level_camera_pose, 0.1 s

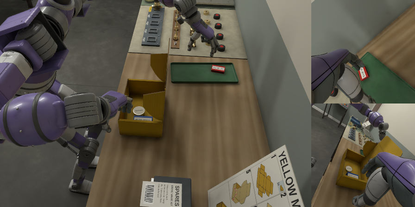R -116 612 542, 7 98 16, 39 -18 90, 62, tips 15 9 124, 21 86 125, 4 85 125, -13 86 121. L 202 692 1007, -7 100 1, -97 -7 24, 83, tips 15 2 124, 23 -96 125, 6 -95 125, -10 -40 66. Base. Camera 813, 1 71 70, 100 -1 0
R471653386507598516539482590062t500500500i500500500m500500500r500500500 L550673502493600501403493524083t500500500i500500500m500500500r500500500 B500500500

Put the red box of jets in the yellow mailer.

Rm501501500 L564674503498600500404498527083
